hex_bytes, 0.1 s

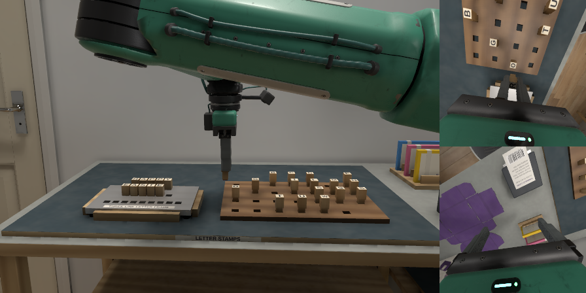R 620 74 780, 0 100 0, -95 0 30, 110. L 13 211 771, 1 100 1, -6 1 -100, 16. Base. Camera 320, 0 22 98, 100 1 0

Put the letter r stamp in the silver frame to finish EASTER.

8008008008008008000006E08037FE800800800FFF800800800
